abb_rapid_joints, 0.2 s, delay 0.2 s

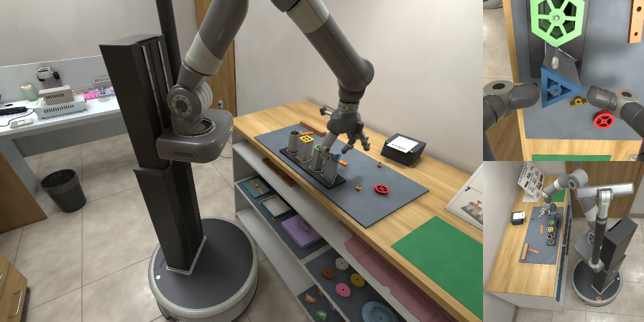R joints 3 26 12 111 -19 50 -43, 564 66 122, 2 2 -100, 74 68 3, 47, tips 0 -36 158, 30 116 164, 0 34 160, -30 116 164. Torso joints 775. Base. Camera 406 -704 605, -20 79 -58, 97 23 -2
MoveAbsJ [2.9,25.6,11.8,111.0,-19.4,49.7,-43.2], vmax, fine, tool0;
g_MoveTo 47.2;
Set_thumb [0.0,-36.3,157.8];
Set_index [30.3,115.8,164.2];
Set_middle [0.0,34.1,160.4];
Set_ring [-30.3,116.1,163.8];
Set_torso [775.0];
Set_base [0.0,0.0,0.0];

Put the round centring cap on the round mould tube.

MoveAbsJ [3.5,27.9,11.5,103.9,-20.9,55.4,-46.4], vmax, fine, tool0;
g_MoveTo 48.0;
Set_thumb [0.0,-36.8,157.9];
Set_index [30.3,124.1,157.3];
Set_middle [0.0,34.3,160.3];
Set_ring [-30.3,124.3,157.1];
